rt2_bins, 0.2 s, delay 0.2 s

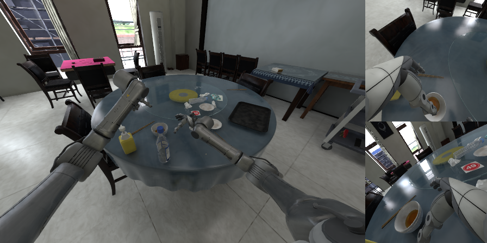R 784 -97 94, 19 87 -45, 96 -25 -8, 104, tips 6 -34 118, 25 136 119, 7 136 119, -11 136 115. L 818 82 230, 28 -55 -79, -46 -80 39, 68, tips 9 6 133, 16 -109 135, 7 -47 81, -11 -43 71. Camera 142 -19 601, 78 -17 -60, -21 -98 0

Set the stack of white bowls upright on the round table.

0 128 128 128 128 128 128 0 128 128 128 128 128 128 128 128 128 128 128 128 128 128 128 128 128 128 89 128 128 128 128 128 128 128 128 128 128 128 128
